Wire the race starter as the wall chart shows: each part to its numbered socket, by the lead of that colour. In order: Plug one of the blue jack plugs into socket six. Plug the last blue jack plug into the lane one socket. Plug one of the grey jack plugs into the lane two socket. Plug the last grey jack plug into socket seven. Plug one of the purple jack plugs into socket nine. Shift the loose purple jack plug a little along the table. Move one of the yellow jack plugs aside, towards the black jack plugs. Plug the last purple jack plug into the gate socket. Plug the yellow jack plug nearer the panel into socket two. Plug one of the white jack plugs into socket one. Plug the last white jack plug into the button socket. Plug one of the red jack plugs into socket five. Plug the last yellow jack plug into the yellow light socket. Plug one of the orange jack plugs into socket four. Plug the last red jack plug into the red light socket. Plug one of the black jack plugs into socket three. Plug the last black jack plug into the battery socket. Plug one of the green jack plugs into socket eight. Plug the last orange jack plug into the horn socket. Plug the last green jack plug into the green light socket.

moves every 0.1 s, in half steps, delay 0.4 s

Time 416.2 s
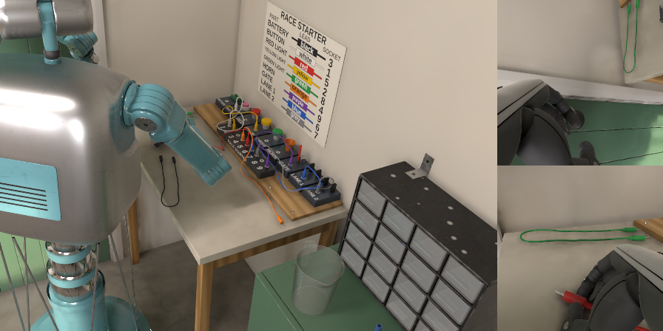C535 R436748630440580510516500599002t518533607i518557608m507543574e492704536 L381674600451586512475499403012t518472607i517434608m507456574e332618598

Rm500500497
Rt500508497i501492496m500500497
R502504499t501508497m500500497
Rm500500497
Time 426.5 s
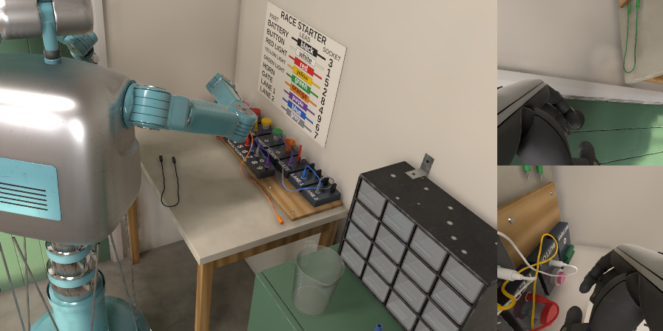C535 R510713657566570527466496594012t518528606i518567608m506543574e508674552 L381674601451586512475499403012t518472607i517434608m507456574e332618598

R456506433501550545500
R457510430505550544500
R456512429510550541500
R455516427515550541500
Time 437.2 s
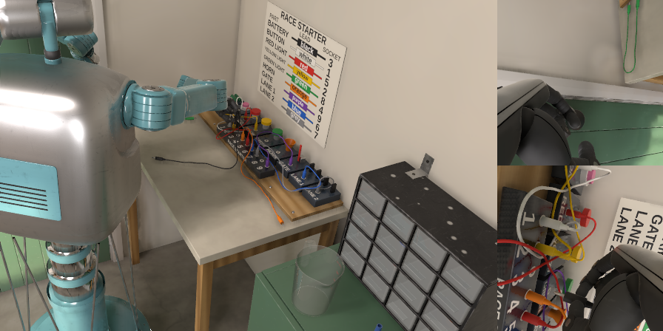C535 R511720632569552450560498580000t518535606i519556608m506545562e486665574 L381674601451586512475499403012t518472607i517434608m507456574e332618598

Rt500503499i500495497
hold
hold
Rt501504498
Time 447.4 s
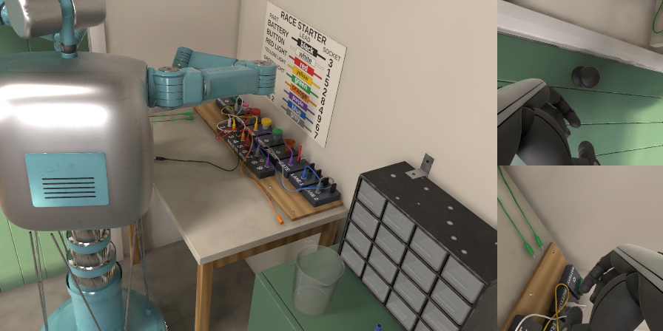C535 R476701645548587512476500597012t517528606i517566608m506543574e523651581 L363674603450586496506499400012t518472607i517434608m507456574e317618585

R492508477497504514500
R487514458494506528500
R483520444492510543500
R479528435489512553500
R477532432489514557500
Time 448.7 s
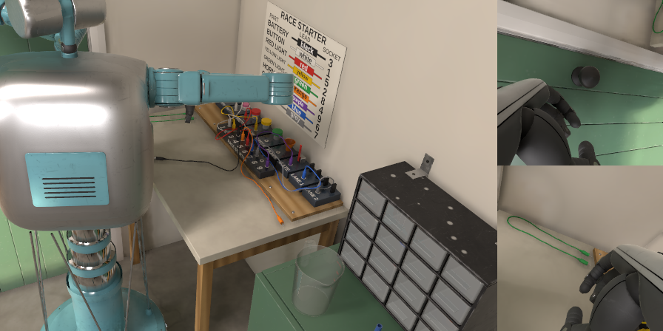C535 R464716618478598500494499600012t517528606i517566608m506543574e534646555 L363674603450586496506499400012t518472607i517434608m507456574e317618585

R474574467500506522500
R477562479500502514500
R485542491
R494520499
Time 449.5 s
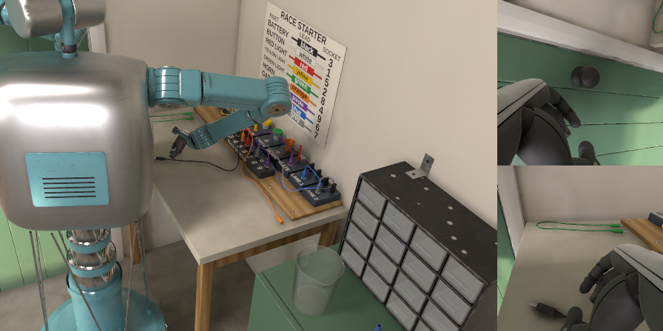C535 R453740602440580502503500600012t517528606i517566608m506543574e533655559 L363674603450586496506499400012t518472607i517434608m507456574e317618585

R484504501
R472510501e486518530
R467516500
R469522501
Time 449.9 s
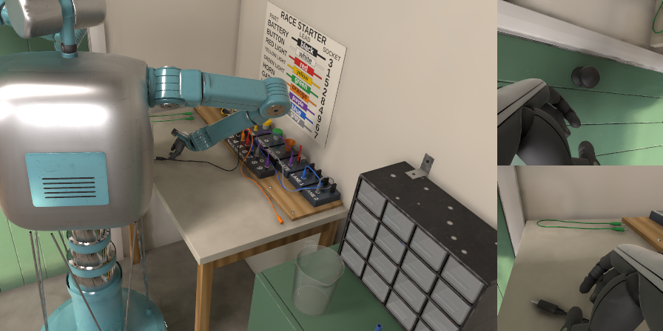C535 R453741602440580502503500600012t517528606i517566608m506543574e532656559 L363674603450586496506499400012t518472607i517434608m507456574e317618585

R475526497
R483522499
R493516500
R498514501
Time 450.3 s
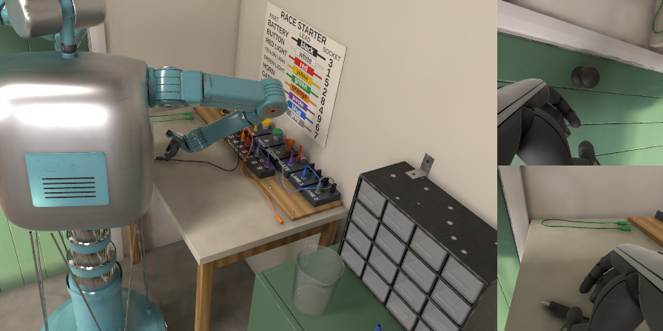C535 R447743602440580502503500600012t517528606i517566608m506543574e530659565 L363674603450586496506499400012t518472607i517434608m507456574e317618585

R500512500
hold
Rt500500501
Rt500502501i500498501
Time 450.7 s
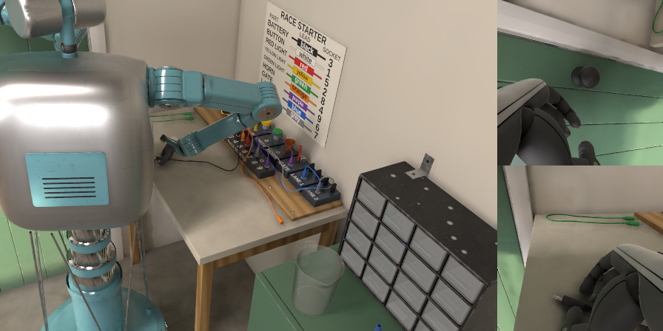C535 R444747602440580502504500600012t517528606i517566608m506543574e527664569 L363674603450586496506499400012t518472607i517434608m507456574e317618585

Rt500504501i500496501
Rt500504500i501495500
Rt500504500i501495500
Ri500495500
Rt499502500i500495500
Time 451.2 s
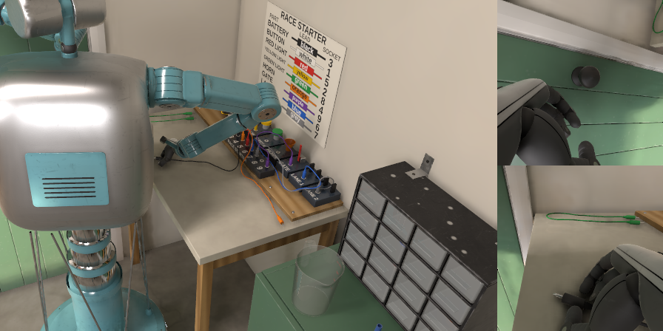C535 R444748602440580502503500600011t518529606i517565608m506543574e527665569 L363674603450586496506499400012t518472607i517434608m507456574e317618585

Rt499502500i500495500
Rt499503500i500496501
Rt499500499i500499499
Rt500504497i501497497m500500497
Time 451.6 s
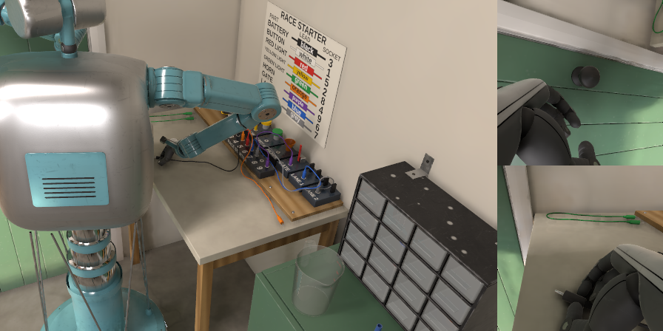C535 R443748602440580502503500600004t519533606i518559607m506543574e527665569 L363674603450586496506499400012t518472607i517434608m507456574e317618585

Rt500507496i501493496
Rt500508496m500500497
Rt500508497i501492497m500500497
Rm500500497
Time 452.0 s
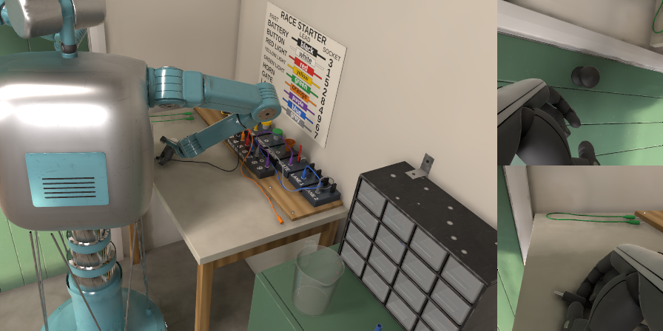C535 R443748602440580502503500600002t518533606i519557607m506543574e527665569 L363674603450586496506499400012t518472607i517434608m507456574e317618585

Rm500500497
Rt501508496m500500497
hold
Ri502492496m500500497
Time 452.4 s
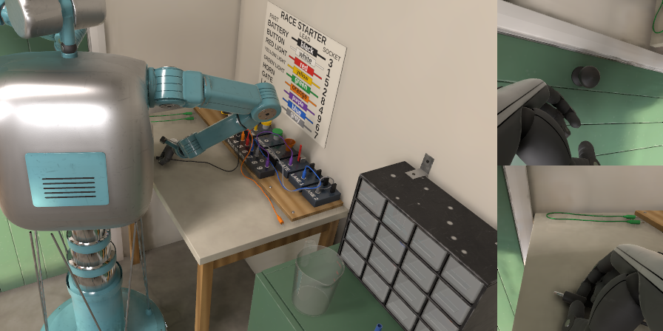C535 R443749602440580502503500600000t518535605i519556607m507544570e526665569 L363674603450586496506499400012t518472607i517434608m507456574e317618585

R500494500
R501482502
R503462508t500507497i500493496m500501498
R505444518501500497500t500504499i500495498
R510430537501494483500t500503499i500496498
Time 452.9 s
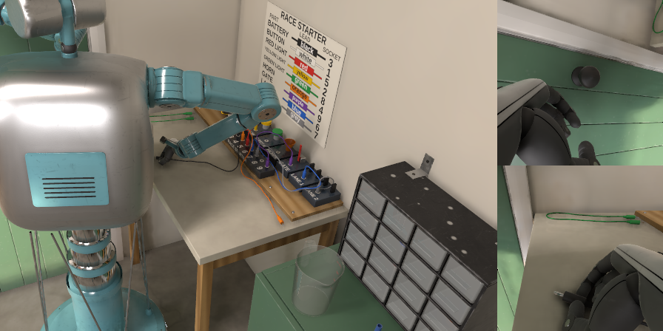C535 R444748602440580502503500600000t518535606i519556607m507544566e526665569 L363674603450586496506499400012t518472607i517434608m507456574e317618585

R511420553501488468500m500501499
R512420566500482457500
R517426575501480450500
R521432584504478445500t501504498e480460554
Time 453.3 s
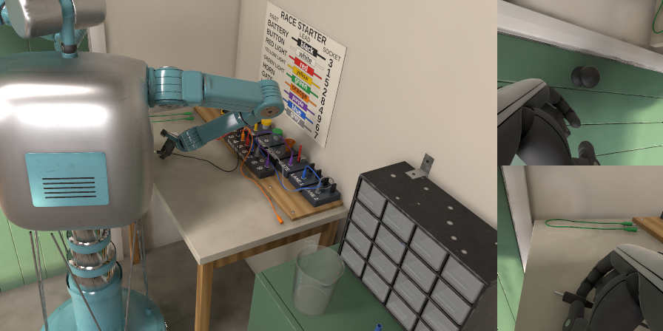C535 R444741604441581502504500600001t518535606i519556608m507544563e529660567 L363674603450586496506499400012t518472607i517434608m507456574e317618585

R527438592507476441500
R529444600510476439500i501495497
R530452602513476439500t501506498
R537462605518476440500t501507497i501494496
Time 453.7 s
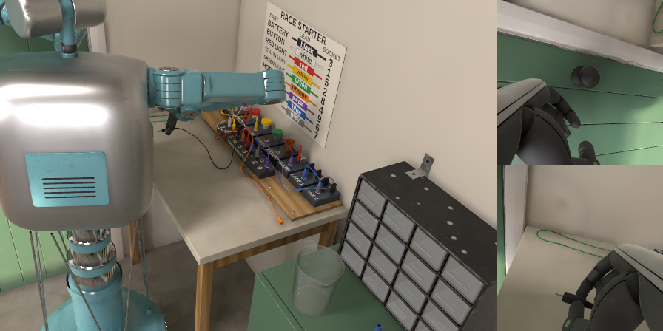C535 R448725618467594498492499600002t518534606i519556608m507545562e529651569 L363674603450586496506499400012t518472607i517434608m507456574e317618585

R542472609521476441500i502493496e456478550
R547482608522476443500t501508496i502492495e459484543
R551492608524478446500t501509496e463492538
R557506606525478450500t501510496i501490495e471504529
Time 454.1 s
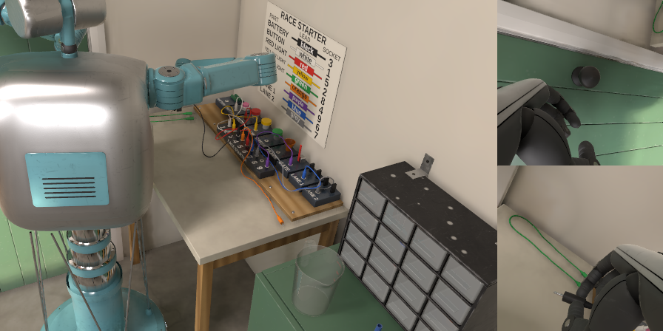C535 R456713639511599503474500597001t518534606i519556608m507545562e521644584 L363674603450586496506499400012t518472607i517434608m507456574e317618586

R562514606525478455500e473514525
R567524599527482461500e475520521
R570536597523484466500
R572546592519486474500
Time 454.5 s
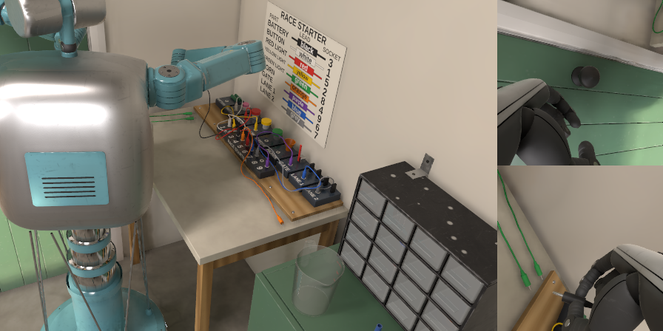C535 R468708663548584523458499591001t518535606i520556608m507545562e512640593 L363674603450586496506499400012t518472607i517434608m507456574e317618586

R572556582512490482500
R565554567507492493500
R554550551503496498500
R541540533
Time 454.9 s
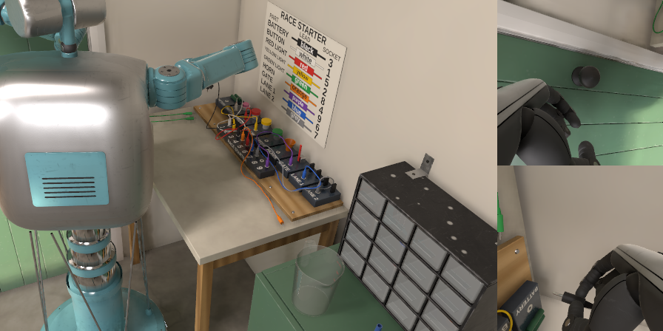C535 R482711686566561544446499584001t518535607i519556608m507545562e506644599 L363674603450586496506499400012t518472607i517434608m507456574e317618585

R526528519
R514518507
R504508502t501506497i501493495
Rt501504498i500495497
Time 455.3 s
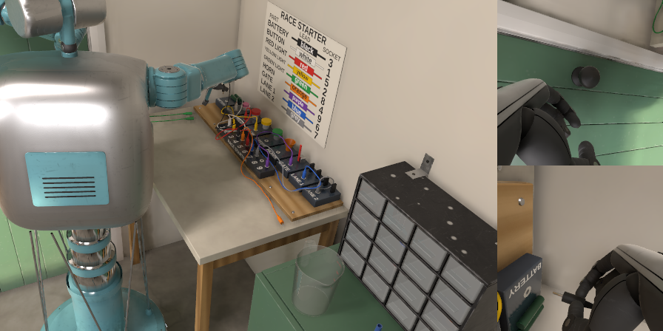C535 R496721702569552550442498581001t518535607i519556608m507545562e499654602 L363674603450586496506499400012t518472607i517434608m507456574e317618585

hold
hold
hold
hold
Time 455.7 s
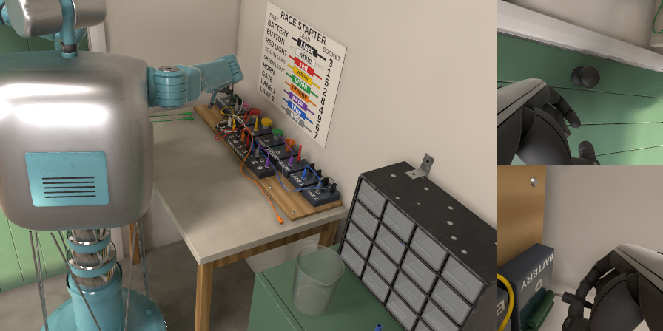C535 R500725705569552551442498581001t518535607i519556608m507545562e497658603 L363674603450586496506499400012t518472607i517434608m507456574e317618585

R502502499
hold
hold
hold
R497502499498500501500t501505498i501495497
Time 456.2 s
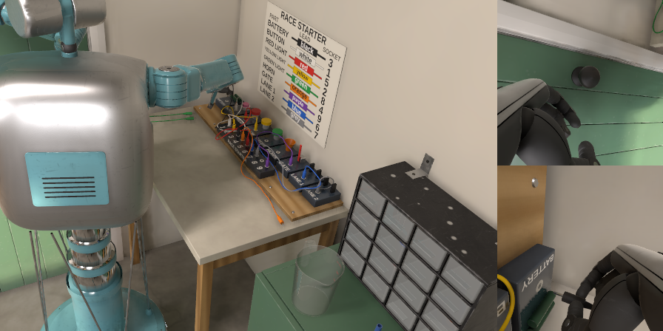C535 R500725705568552551442498581001t519534607i519556608m507545562e497658603 L363674603450586496506499400012t518472607i517434608m507456574e317618585

R496506498496500501500
R496512498496500501500i501494496
R497514499
R500514500498500501500
R500510500
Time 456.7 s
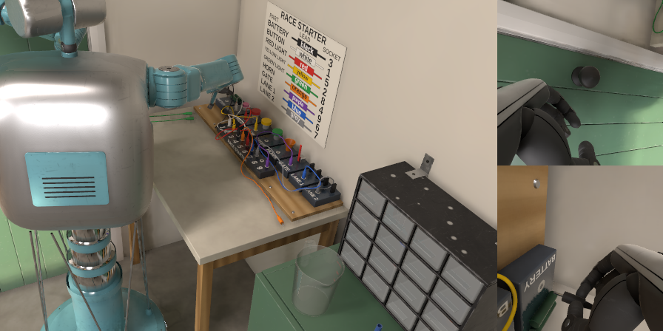C535 R500725705568553550442499581001t519534607i519556608m507545562e497658603 L363674603450586496506499400012t518472607i517434608m507456574e317618585

R497508499
R500508500
R500510500
R500510500
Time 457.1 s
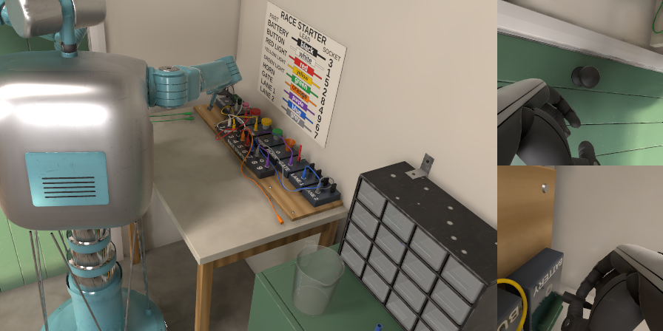C535 R500728704568554549442500581001t519534606i519556608m507545562e496660603 L363674603450586496506499400012t518472607i517434608m507456574e317618585

R501510497
R501512497
Rt501507498i502493496
R502508499t501508497i502492495
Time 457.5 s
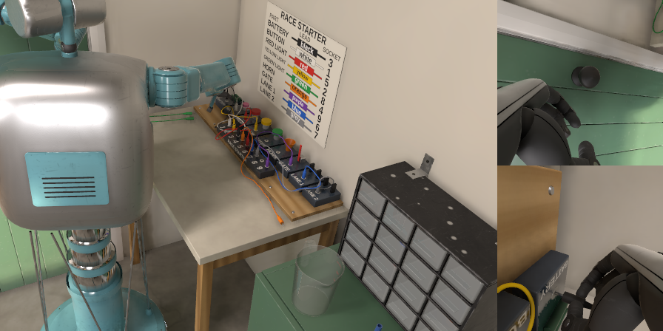C535 R499730704568555549442500581001t519534606i519556608m507545562e495661604 L363674603450586496506499400012t518472607i517434608m507456574e317618585

Rt501509496i502491494
Rt501510495i501489493
R502508499t502513493i502487491
R503512498t502515492i501485489
